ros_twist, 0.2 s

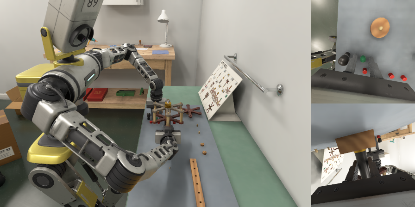R 411 116 844, 0 99 -14, -100 0 0, 29. L 351 312 785, 0 1 -100, 100 0 0, 33. Base. Camera 383 -716 1386, -3 90 -44, 100 4 0

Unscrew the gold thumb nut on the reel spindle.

right_twist: {linear: {x: 0.000, y: 0.000, z: 0.000}, angular: {x: 0.00, y: 0.00, z: 0.00}}
right_gripper: {position: 0.000}
left_twist: {linear: {x: 0.000, y: 0.001, z: 0.027}, angular: {x: 0.00, y: 0.00, z: 0.00}}
left_gripper: {position: 0.033}
cmd_vel: {linear: {x: 0.000, y: 0.000}, angular: {z: 0.00}}
